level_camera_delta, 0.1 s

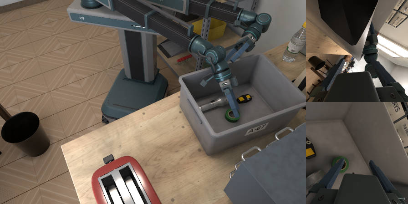R 312 782 553, 38 69 -62, -31 -54 -78, 80. L 295 692 744, -69 31 -66, 22 -78 -59, 80. Camera 869, -2 79 61, 100 3 0

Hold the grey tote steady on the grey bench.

R500500500500500500500 L500500500500500500500
